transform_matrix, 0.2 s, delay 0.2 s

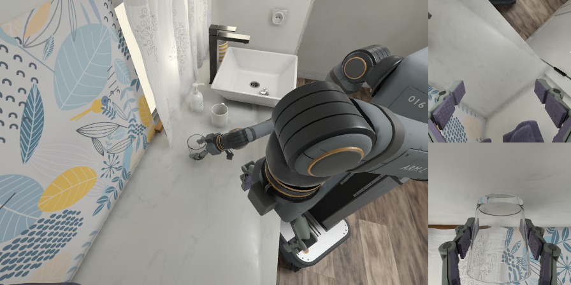R 558 -450 38, 49 -59 -65, 77 64 0, 74. L 608 -16 407, -1 0 -100, 0 100 0, 106. Camera 745 40 774, -30 -52 -80, -87 50 -1
right matrix: -0.415 0.767 0.490 0.558 0.494 0.642 -0.586 -0.450 -0.764 -0.002 -0.645 0.038; gripper: 0.074
left matrix: -1.000 0.000 -0.005 0.608 0.000 1.000 0.003 -0.016 0.005 0.003 -1.000 0.407; gripper: 0.106

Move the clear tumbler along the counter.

right matrix: -0.414 0.766 0.491 0.558 0.494 0.642 -0.586 -0.450 -0.765 0.000 -0.644 0.073; gripper: 0.066
